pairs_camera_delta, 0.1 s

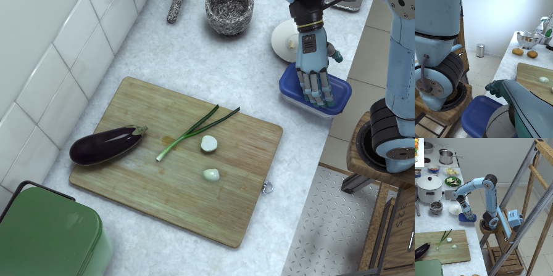R 301 -138 1095, 56 52 65, -31 85 -42, 96, tips 16 -17 120, 21 112 121, 4 112 122, -13 112 119, -28 108 100. Camera 1059, -7 -41 -91

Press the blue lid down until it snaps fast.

position x=+7 y=-38 z=+17 rotation rx=+0.9 ry=+6.6 rz=-3.0 thumb thumb_x=+0 thumb_y=-1 thumb_z=+0 index index_x=+0 index_y=-1 index_z=+1 middle middle_x=+0 middle_y=+0 middle_z=+0 ring ring_x=+0 ring_y=+0 ring_z=+0 little little_x=+0 little_y=+1 little_z=-1
